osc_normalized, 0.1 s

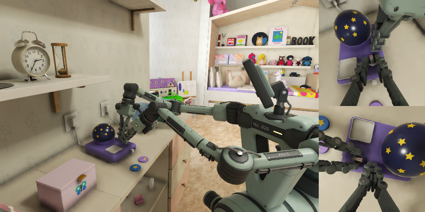R 637 -371 780, 28 19 -94, 55 -83 0, 0. L 621 -320 792, 40 -59 -70, -83 -55 0, 19. Camera 799 483 1159, -38 -89 -25, -92 39 0

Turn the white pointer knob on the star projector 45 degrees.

[0.000, 0.000, 0.000, 0.000, 0.000, 0.000, 0.99, 0.000, 0.000, 0.000, 0.000, 0.000, 0.000, 1.00]
